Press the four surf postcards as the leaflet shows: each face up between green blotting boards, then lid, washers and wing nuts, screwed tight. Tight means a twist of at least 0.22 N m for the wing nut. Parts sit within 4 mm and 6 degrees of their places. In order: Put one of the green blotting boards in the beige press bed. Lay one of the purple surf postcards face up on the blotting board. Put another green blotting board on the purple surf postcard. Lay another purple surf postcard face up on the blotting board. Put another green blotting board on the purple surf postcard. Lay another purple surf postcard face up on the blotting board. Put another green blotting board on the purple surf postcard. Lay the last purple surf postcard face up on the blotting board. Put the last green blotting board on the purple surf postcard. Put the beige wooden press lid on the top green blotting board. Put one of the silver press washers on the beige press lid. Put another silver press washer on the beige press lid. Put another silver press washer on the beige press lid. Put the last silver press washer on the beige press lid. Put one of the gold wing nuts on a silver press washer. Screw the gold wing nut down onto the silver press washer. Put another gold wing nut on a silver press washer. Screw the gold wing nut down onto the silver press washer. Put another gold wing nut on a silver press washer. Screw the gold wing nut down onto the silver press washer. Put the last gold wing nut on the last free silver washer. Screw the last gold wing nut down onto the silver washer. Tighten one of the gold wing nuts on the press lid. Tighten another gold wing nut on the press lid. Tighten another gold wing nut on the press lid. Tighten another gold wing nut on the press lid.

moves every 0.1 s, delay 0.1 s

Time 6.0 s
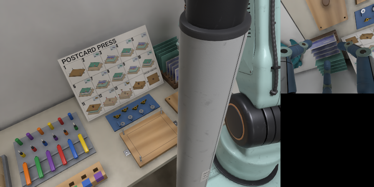C548 R539633432500600500408500538057t500456647i528516647m472516647e548516365

R507514511501518500500t500512500i489494500m511494500
R507514510500518500500t500513500i495497500m505497500
R507514510500518500500t500513500i496497500m504497500
R506514511500518500500t500510500i498499499m502499499
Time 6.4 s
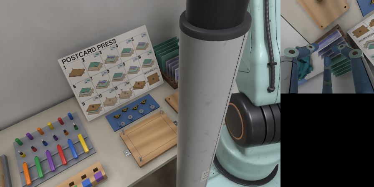C548 R542639437500600500421500562029t500471647i517510647m483510647e548520371

R504514513500517500500t500502498i493496497m507496497
R500514516500515500500t500504500i499499500m501499500
R495514521501512500500t500504498i496498498m504498498
R490515527501509500500t500508497i493496496m508496496
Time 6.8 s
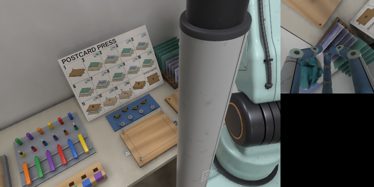C548 R544645443500600499440501580017t500480646i512507646m488507646e548525378

R484515533500506500500t500501501i502501501m498501501
R480515536500503500500t500501500i499499500m501499500
R478514537t500503499i496497498m504497498
R479512534t500499501i503502501m496502501
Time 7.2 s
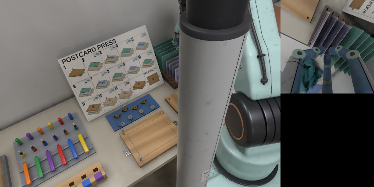C548 R538651456500600499448501585011t500484646i511506645m489506645e545535388

R484509525i505503502m495503502
R491505515
R496502507
hold
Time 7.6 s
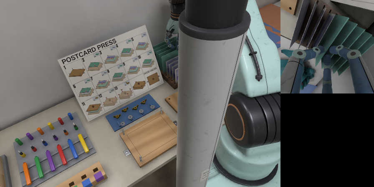C548 R531655468500600499448501585016t500484647i514508646m486508646e542546396

hold
R500500500
R500501500
R499506499
R498511499
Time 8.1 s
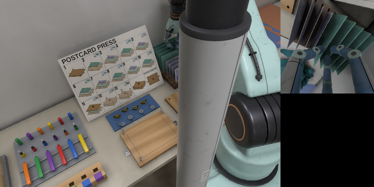C548 R531656468500600500448500585017t500484647i514508646m486508646e542547396

R499514499501501500500
R499514498
R500513498
R500511499
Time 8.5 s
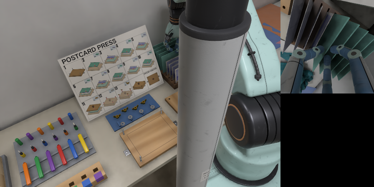C548 R530661468500600500449500586017t500484647i514508646m486508646e541548397

R501506499
hold
Ri500502501
R499500501m499502501
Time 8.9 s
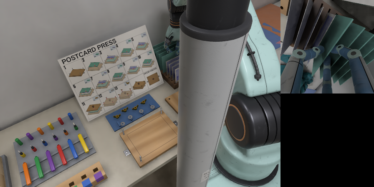C548 R530664467500600500449499586016t500484647i514507646m486507646e541549398

Rt500505500i496499501m504499501
Ri495499500m504499500
Rt500505500i495498500m505498500
Rt500505500i494498500m506498500
Rt500501500i495498500m505498500
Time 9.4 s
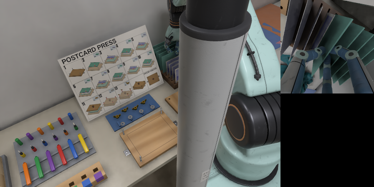C548 R530664467500600500449500586009t500488647i511506647m489506647e541550398

Ri500500499m506497499
Rt500504498i496497497m504497497
Rt500509496i491494495m508495495
Rt500513494i486492492m512492492
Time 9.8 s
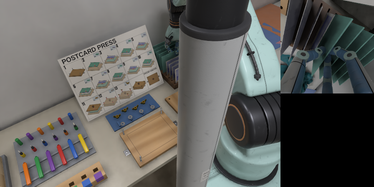C548 R530664467500600500449500586004t500488647i508505647m493505647e541550398

Rt500513494i486491491m513491491
R500499500
R500494501t500512494
R500487501
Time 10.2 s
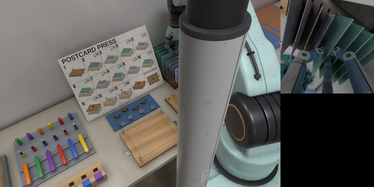C548 R530663467500600500449500586000t500490647i506505646m494505646e541549397

R500478501
R499470500
R500460500
R501454499
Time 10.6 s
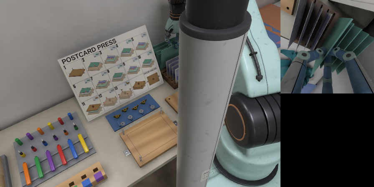C548 R530653467500600501449499586000t500490647i506504646m494504646e541545395

R502457497
R504465492498500499500
R511479482497500498500
R518490472496500497500
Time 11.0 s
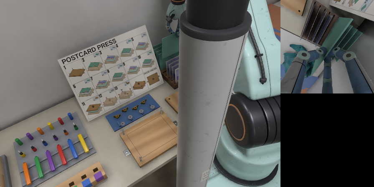C548 R531636465501600500449501586000t500490647i506504646m494504646e543536389

R524497462494500497500
R525500457493500496500
R520501456493500496500
R513503455492500495500
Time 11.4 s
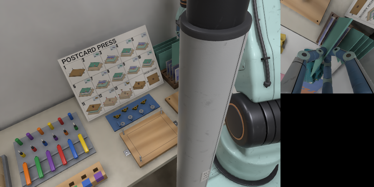C548 R541635448505600492449510585000t500490647i506504646m494504646e546527381

R504505456491500495500
R494508458491499495500
R483510458491500494500
R475511459490500494500
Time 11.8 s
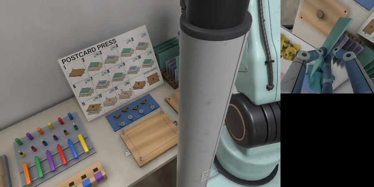C548 R540638426514597479450525583000t500490647i506504646m494504646e544522374

R469513459490500494500
R467514460490500494500
R466514460490500495500
R466513460490500495500
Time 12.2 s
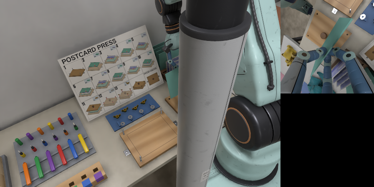C548 R528643411521592467452539579000t500490647i506504646m494504646e537523373

R466513459490500495500
R466514460490501495500
R466514460490501495500
R465515461491500495500
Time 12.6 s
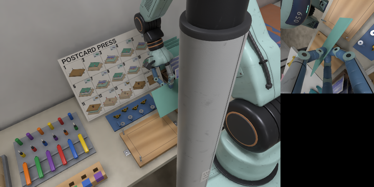C548 R514649393528584454457554572000t500490647i506504646m494504646e525528374

R466518464491500495500
R467522467491500495500
R470525473492501496500
R473527479494501497500
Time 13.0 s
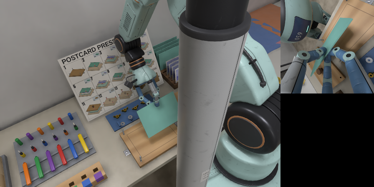C548 R499657377535575444461566564000t500490647i506504646m494504646e511536374

R481522487496501499500
R489514493497500500500
R495507497
hold
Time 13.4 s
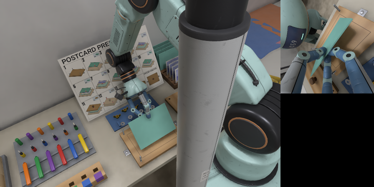C548 R492665372537571440463571560000t500490647i506504646m494504646e502547376

hold
hold
R502502496500501500500
R503504491
R504507488
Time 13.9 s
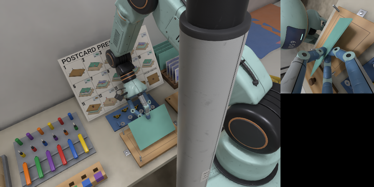C548 R493666371537571439463571560000t500490647i506504646m494504646e502547376

R503509489500500501500
R499513497
R495516506
R494519511
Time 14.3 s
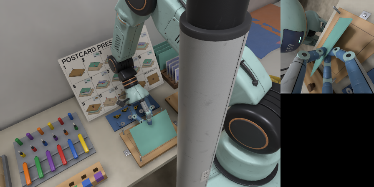C548 R493669368536571439463570560000t500490647i506504646m494504646e501549376

R493521511
R494521509
R496519507
R498515505
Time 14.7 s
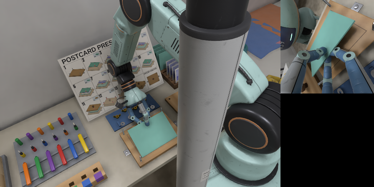C548 R490678372536571439463571560001t500491647i506505646m494505646e498558380

R498512503
R499507502t500507497i493493495m507493495
Rt500506498i494493496m506494496
R500501500
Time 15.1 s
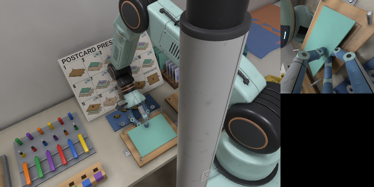C548 R490683373536570439463571560003t500491647i506507647m494507647e497563382

hold
Rt500506497m506493495
R500500500t500503498i498495497m502495497
R499500501501500500500t500496499i505499498m496499498
Rt500492500i509502499m491501499
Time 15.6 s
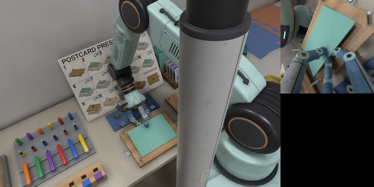C548 R490683374536570439463571560004t500490646i506508647m493507647e497563382

R499499501501500500500t500492500i510502500m491502500
Rt500494501i509502501m492502501
R500499501t500498501i504501501m497501501
Ri501500500
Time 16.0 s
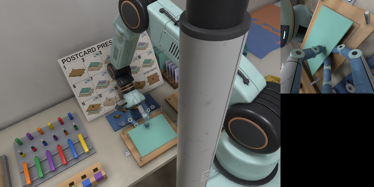C548 R489683374536571440463571561022t500481647i517509646m484509647e496562382

R499499501t500501500i499500500
hold
R499500502501500500500
R494499510503500502500
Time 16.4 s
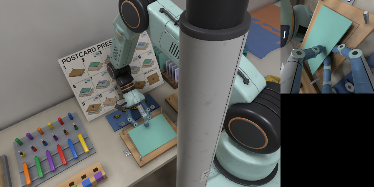C548 R489682374536571440463570561022t500481647i517509647m484509647e497562382

R489496518507500504500
R492485514511500507500
R499472505514500509500
R511465499514500509500
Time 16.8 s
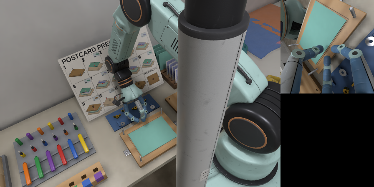C548 R486676380529583452457556571021t500481647i516509647m484509647e500551378

R523465497513500508500
R530468503512500507500
R533472510511500506500
R534480520509500505500
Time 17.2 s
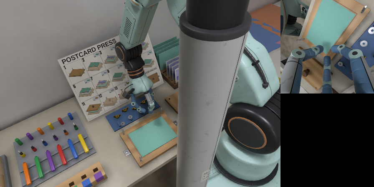C548 R495664381520592466453539579021t500481647i516509647m484509647e511534371

R535487528507500504500
R536491533506500503500
R536492535506500503500
R536493536507500503500
